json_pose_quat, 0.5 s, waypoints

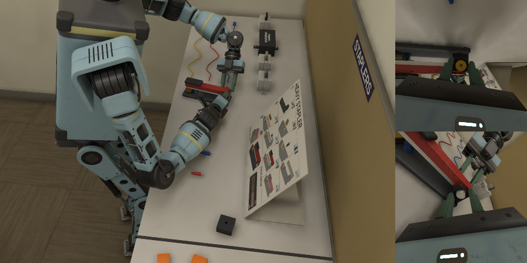R 441 32 48, 53 81 -26, 52 -6 85, 34. L 476 92 46, -31 -69 -66, 83 -53 16, 34. Base. Camera 80 -1118 1087, 15 68 -72, 98 -22 0
{"right": {"position": [0.441, 0.032, 0.048], "rotation": [0.029, 0.403, 0.683, 0.608], "gripper": 0.034}, "left": {"position": [0.476, 0.092, 0.046], "rotation": [0.260, 0.813, 0.408, -0.324], "gripper": 0.034}, "base": [0.000, 0.000, 0.000]}

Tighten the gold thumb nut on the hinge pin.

{"right": {"rotation": [0.219, 0.170, 0.775, 0.568]}, "left": {"position": [0.477, 0.090, 0.045], "rotation": [0.066, 0.761, 0.488, -0.423]}}
